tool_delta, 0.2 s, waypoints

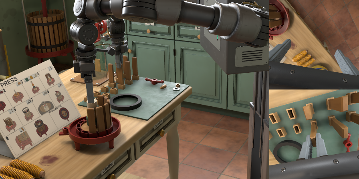R -123 777 2178, 0 100 0, 53 0 85, 11. L -184 585 1389, 0 100 0, 12 0 -99, 110. Base. Camera 916, -2 39 92, 100 6 0

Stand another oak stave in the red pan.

R495488466500500498489 L500501500 B500500500
